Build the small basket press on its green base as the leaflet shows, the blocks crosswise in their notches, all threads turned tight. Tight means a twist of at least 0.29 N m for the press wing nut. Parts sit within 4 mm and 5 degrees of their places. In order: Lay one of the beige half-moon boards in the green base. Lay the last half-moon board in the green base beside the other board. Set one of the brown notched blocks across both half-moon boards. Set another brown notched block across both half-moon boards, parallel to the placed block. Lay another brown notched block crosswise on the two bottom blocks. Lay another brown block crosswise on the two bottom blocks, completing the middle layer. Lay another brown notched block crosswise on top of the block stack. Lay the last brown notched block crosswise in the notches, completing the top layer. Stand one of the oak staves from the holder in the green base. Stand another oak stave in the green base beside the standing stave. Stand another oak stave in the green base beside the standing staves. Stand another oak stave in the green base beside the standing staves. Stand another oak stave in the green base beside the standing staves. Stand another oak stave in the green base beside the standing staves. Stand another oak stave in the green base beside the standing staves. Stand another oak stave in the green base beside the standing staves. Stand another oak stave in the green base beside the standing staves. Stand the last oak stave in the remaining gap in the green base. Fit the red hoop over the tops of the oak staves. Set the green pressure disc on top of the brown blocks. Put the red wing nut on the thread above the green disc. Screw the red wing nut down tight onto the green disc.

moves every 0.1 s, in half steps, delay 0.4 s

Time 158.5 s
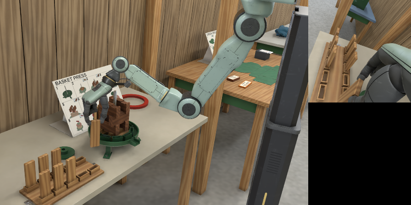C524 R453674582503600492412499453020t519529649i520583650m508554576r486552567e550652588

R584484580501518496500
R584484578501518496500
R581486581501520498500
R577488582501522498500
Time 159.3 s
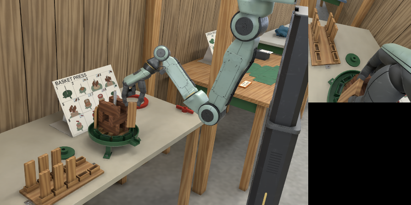C524 R490665616500600491401498486020t519529649i520583650m508554576r486552567e575660591

R422534575501532498500
R411534563503530500500
R423528547503524500500
R443520530503516503500
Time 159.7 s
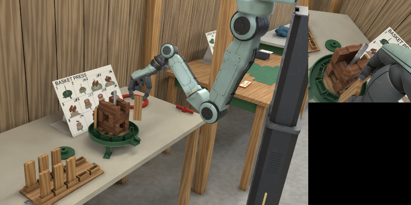C524 R493667637498600490401500511020t519529649i520583650m508554576r486552567e577660594

R468510515503508503500
R490504505
hold
hold
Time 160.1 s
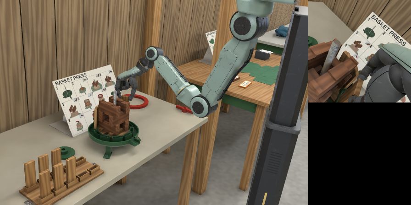C524 R476674649498600490405501530020t519529649i520583650m508554576r486552567e567656601

R497502500
R497506500
R499512502
R502518501
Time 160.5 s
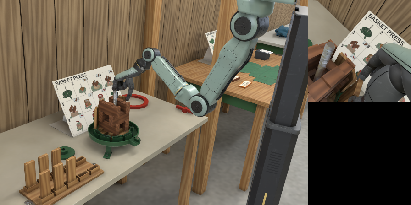C524 R473675650497600491405500532020t519529649i520583650m508554576r486552567e566655602

R500520500
R500522500
R500524500
R500522500
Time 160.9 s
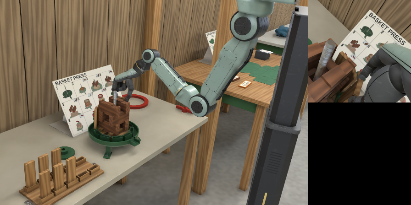C524 R473677650497600491405500532020t519529649i520583650m508554576r486552567e566656601

R500518500
R500512500
R500506500
hold
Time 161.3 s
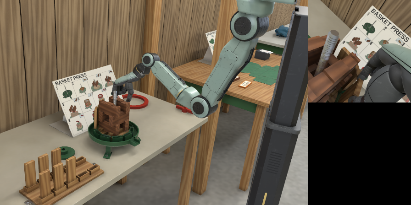C524 R473682651497600491405500532020t519529649i520583650m508554576r486552567e567656600

hold
hold
Rt501506499i501495499
Rt500501500i500500501
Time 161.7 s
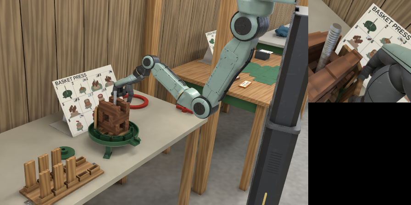C524 R473684651497600492405500533020t519529649i520583650m508554576r486552567e568657600

Rt500499500i500501500
hold
Rt500499500i500501500
Ri500502500
Rt500498500i500504500
Rt500497500i500504500
Ri500505500
Rt500499500i500505500
Ri500505500
Ri500506500
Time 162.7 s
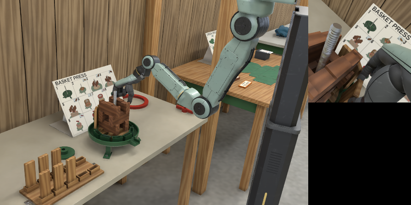C524 R473684651497600492405500533025t519525649i520584650m508554576r486552567e568657599

R496494499
R496482499t500501500
R500466497
R507452495500496500500
R524440481500490500500t500499500i500499501m500500501r500499501
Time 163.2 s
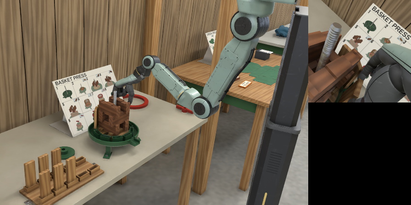C524 R473684651497600492406500533027t519524649i520586649m508554576r486552567e568657599

R547432461498482499500t500499500i500497501m500499505r500498505
R554432438500476497500t501500500i500497500m500498509r500499506
R541440419500472497500m500498509r501499506
R516458402498468499500t500501500m500500507r501499506
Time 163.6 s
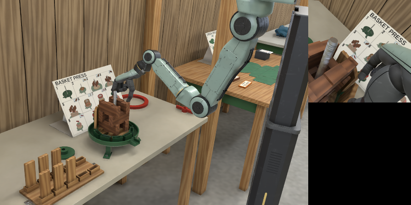C524 R474676649497600492405499530029t519525649i520591649m508554576r486552567e567656601

R489482393498468499500m500500503r500498505
R468502390498470499500m500500503r500499504
R452514390498468499500m500500502
R446524395498468499500
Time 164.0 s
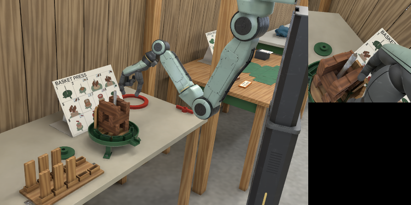C524 R484662634498600492401499512026t520524649i520587650m508552586r486550574e569657599

R442528399497466500500m500501501r500500501
R439532400497464500500
R439534400499462502500
R442534399499460502500
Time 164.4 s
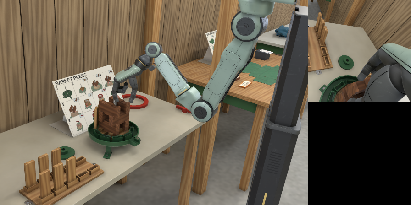C524 R476662610501600493401500488026t519525649i520588650m508552589r487549579e567658593

R442536399499458502500
R440536401497460503500
R440538401497462503500
R440538401499464502500
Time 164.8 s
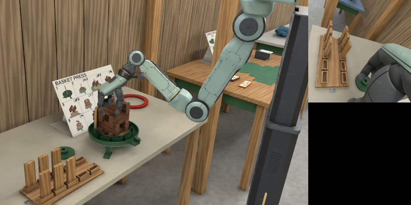C524 R463670589504600493408501461026t519525649i520588650m508552590r487549580e560656589

R440538401499468502500
R440538401497474503500
R440538404497480503500
R447532417499486504500
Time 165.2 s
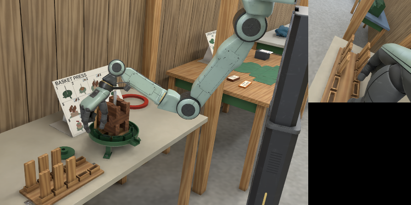C524 R450678567506600494424501435026t519525649i520588650m508552590r487549580e548651585

R460524439500492503500
R476516461
R489506482497500503500
hold
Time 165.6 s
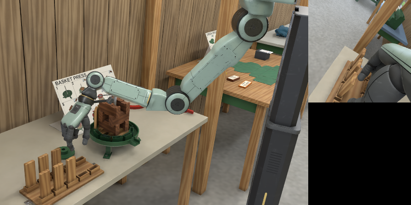C524 R437686546508600495437501422026t519525649i520588650m508552590r487549580e534643578

hold
hold
R500512497
R501524496500498500500
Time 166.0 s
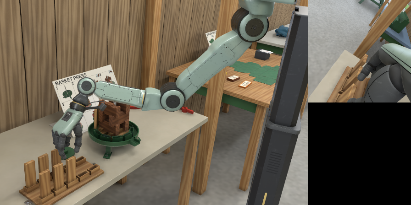C524 R432689539507600495439500420026t519525649i520588650m508552590r487549580e528638574

R501526498
R500520500
R502520501
R500520500
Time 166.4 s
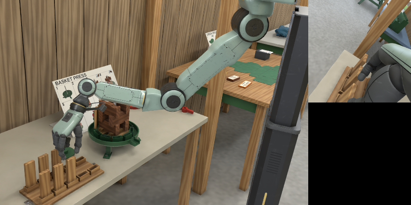C524 R432691538507600494439499420026t519525649i520588650m508552590r487549580e529638575

R500512500
hold
hold
Rt500502500
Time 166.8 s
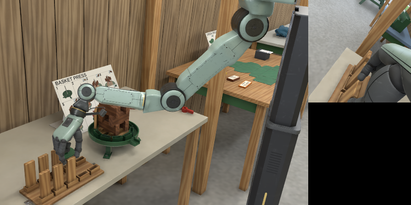C524 R433696538507600494440499420026t519525649i520588650m508552590r487549580e529638574

Rt500506500i500496500
hold
Rt500505500i500496500
Rt500502499i500499500
Rt501506498i501494499m500500498r500500498
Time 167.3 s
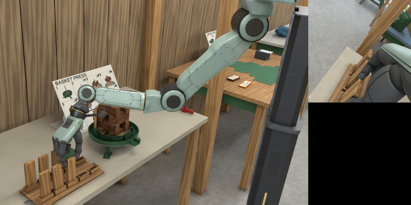C524 R433696538507600494440499420025t519526649i520588650m508552590r487549580e529638574

Rt501511497i501489498m500499496r500500496
Rt501512497i502488497
Ri501488498m500500496r500500496
Rm500500496r500500497
Rm500500496r500500497
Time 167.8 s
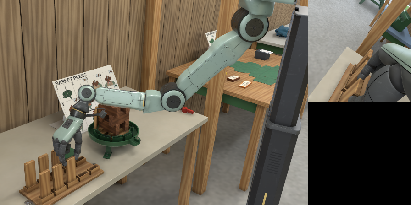C524 R433696538507600494440499420020t520530648i520586650m508552589r487549579e529638574

Rm500500496r500501497
hold
Rm500500496r500501497
R500498500
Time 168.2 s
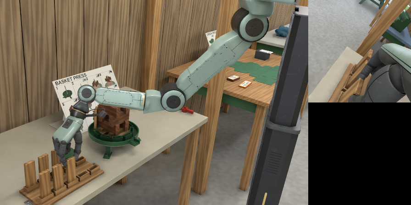C524 R433696538507600494440499420019t520531648i520585650m508552584r487549574e529638574

R500490500i502488497m500501497r500501497
R500478500
R500464500
R502456501
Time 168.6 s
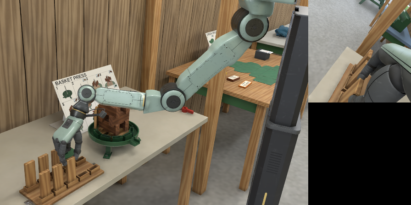C524 R432696538506600494440499420019t520531648i520585650m508552579r487550571e529638574

R511454509501506498500
R520458520501512498500
R534466534500520500500
R546472548500526500500
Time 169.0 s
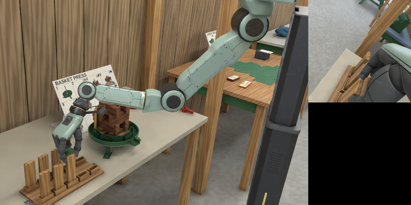C524 R432690538506600494440499420019t520530648i520584649m508553576r486551568e529638574

R555476553498530499500
R560474559500536497500
R564470566501540498500
R569468573501542498500
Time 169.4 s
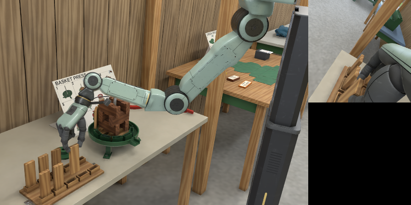C524 R437683543506600494433500426019t520530648i520584649m508553576r486551568e534643576

R571466580500546497500
R570464584500548497500
R569466586501546498500
R567470587501546498500
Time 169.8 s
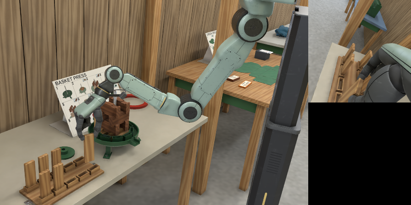C524 R450676556503600492415499447019t520530648i520584649m508553576r486551568e550652579

R566474589503546497500
R563478592503546497500
R562482596500544497500
R561488598500542497500
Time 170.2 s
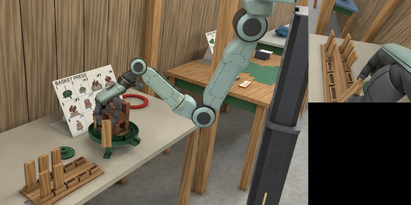C524 R465668574500600491402498480019t520530648i520584649m508553576r486551568e566658582

R557496599503542497500
R553504601503544497500
R547508604501544498500
R533518605501544498500
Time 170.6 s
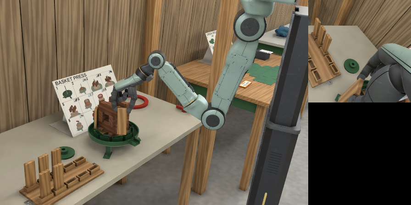C524 R480663594497600491401499515019t520530648i520584649m508553576r486551568e577661583

R515528605503548497500
R487538595503548497500
R461546582504546498500
R451542560504538498500
